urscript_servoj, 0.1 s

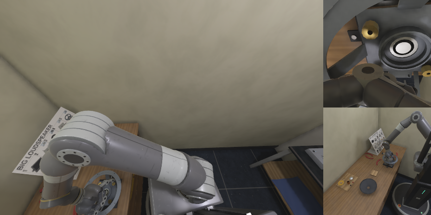R joints -68 46 19 104 -25 63 90, 85 438 64, -16 -35 -92, 95 -31 -5, 46, tips 0 29 122, 30 -53 61, 0 98 173, -30 -55 58. Torso joints 818. Base. Camera 19 142 864, 64 -13 -76, -20 -98 0
servoj([-1.1847, 0.8043, 0.3282, 1.8137, -0.4373, 1.0978, 1.5793])
rq_move(179)
set_thumb([0.000, 0.029, 0.122])
set_index([0.030, -0.053, 0.061])
set_middle([0.000, 0.098, 0.173])
set_ring([-0.030, -0.055, 0.058])
set_torso([0.818])
set_base([0.000, 0.000, 0.0000])

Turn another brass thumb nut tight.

servoj([-1.1801, 0.7891, 0.3344, 1.8430, -0.4112, 1.0821, 1.5997])
rq_move(229)
set_thumb([0.000, 0.030, 0.123])
set_index([0.030, -0.052, 0.060])
set_middle([0.000, 0.069, 0.182])
set_ring([-0.030, -0.054, 0.058])
set_base([0.000, 0.000, -0.0002])
